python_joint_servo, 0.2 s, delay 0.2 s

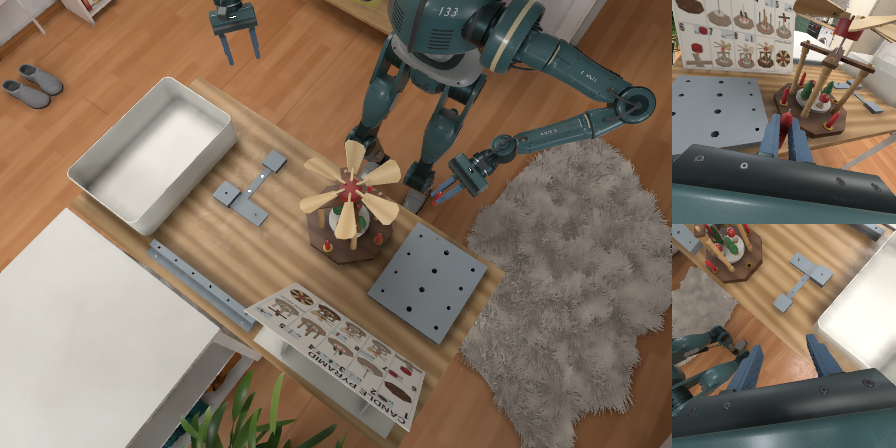R joints 101 83 -84 108 -70 79 -26, 436 -344 1103, 30 40 -87, 80 -61 0, 60. L joints -52 81 14 135 -34 -24 -80, 409 273 952, 87 -35 -34, -37 -93 0, 13. Torso joints 411. Base. Camera 973 350 2078, -28 -21 -94, -58 81 -1
right.servo_j([1.770, 1.450, -1.469, 1.885, -1.221, 1.381, -0.456])
right.gripper.move(0.060)
left.servo_j([-0.914, 1.421, 0.237, 2.364, -0.594, -0.413, -1.399])
left.gripper.move(0.013)
torso.move(0.411)
base.move(0.000, 0.000, 0.000)

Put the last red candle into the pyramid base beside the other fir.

left.servo_j([-0.425, 1.414, -0.252, 2.397, -0.487, -0.543, -1.512])
left.gripper.move(0.000)
